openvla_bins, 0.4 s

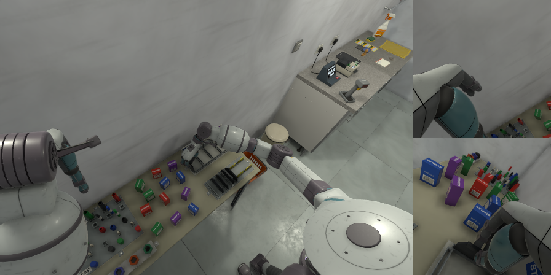R -107 159 1291, -10 60 80, -75 48 -46, 2, tips 22 47 153, 34 70 155, 9 69 154. L -354 76 542, -8 58 81, 63 66 -41, 119, tips 21 14 152, 30 -130 154, 6 -130 154. Base. Camera 1197, 8 -59 -81

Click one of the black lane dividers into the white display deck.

129 122 119 128 128 128 0 128 128 128 128 128 128 128 128 128 128 128 128 128 128 128 255 128 128 128 128 128 128 128 128 128 128 128 128
